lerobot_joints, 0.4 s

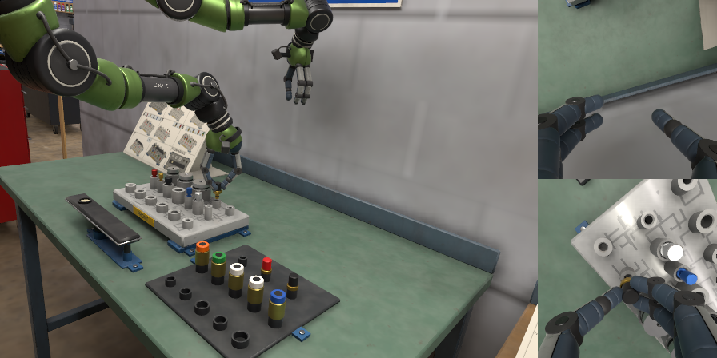R joints -44 23 63 -27 -60 -129, 517 142 101, -6 0 -100, -100 -2 6, 7, tips 0 -12 145, 12 12 147, -12 12 146. L joints 1 54 42 -40 -101 -88, 744 302 312, 0 0 -100, -17 99 0, 53, tips 0 36 146, 12 -34 147, -12 -34 147. Torso joints 837. Base. Camera 400 -798 440, 24 92 -32, 97 -23 9
{"right_j1.pos": -43.7, "right_j2.pos": 23.1, "right_j3.pos": 63.1, "right_j4.pos": -27.5, "right_j5.pos": -60.4, "right_j6.pos": -129.0, "right_grip.pos": 5, "right_thumb_x.pos": 0.0, "right_thumb_y.pos": -12.1, "right_thumb_z.pos": 145.0, "right_index_x.pos": 11.5, "right_index_y.pos": 11.5, "right_index_z.pos": 146.8, "right_middle_x.pos": -11.5, "right_middle_y.pos": 11.9, "right_middle_z.pos": 146.2, "left_j1.pos": 1.0, "left_j2.pos": 54.5, "left_j3.pos": 42.5, "left_j4.pos": -40.1, "left_j5.pos": -100.9, "left_j6.pos": -87.6, "left_grip.pos": 42, "left_thumb_x.pos": 0.0, "left_thumb_y.pos": 35.7, "left_thumb_z.pos": 145.5, "left_index_x.pos": 11.5, "left_index_y.pos": -34.0, "left_index_z.pos": 146.6, "left_middle_x.pos": -11.5, "left_middle_y.pos": -34.5, "left_middle_z.pos": 146.6, "t1.pos": 836.8, "forward.pos": 0.0, "left.pos": 0.0, "turn_left.pos": 0.0}

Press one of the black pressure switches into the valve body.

{"right_j1.pos": -43.6, "right_j2.pos": 23.3, "right_j3.pos": 60.9, "right_j4.pos": -27.7, "right_j5.pos": -58.7, "right_j6.pos": -128.1, "right_grip.pos": 0, "right_thumb_x.pos": 0.0, "right_thumb_y.pos": 1.1, "right_thumb_z.pos": 139.7, "right_index_x.pos": 11.5, "right_index_y.pos": -1.3, "right_index_z.pos": 141.8, "right_middle_x.pos": -11.5, "right_middle_y.pos": 1.3, "right_middle_z.pos": 141.3, "left_j1.pos": 1.0, "left_j2.pos": 54.5, "left_j3.pos": 42.5, "left_j4.pos": -40.1, "left_j5.pos": -100.9, "left_j6.pos": -87.6, "left_grip.pos": 42, "left_thumb_x.pos": 0.0, "left_thumb_y.pos": 36.6, "left_thumb_z.pos": 145.5, "left_index_x.pos": 11.5, "left_index_y.pos": -34.0, "left_index_z.pos": 146.6, "left_middle_x.pos": -11.5, "left_middle_y.pos": -35.4, "left_middle_z.pos": 146.7, "t1.pos": 836.8, "forward.pos": 0.1, "left.pos": 0.0, "turn_left.pos": 0.0}
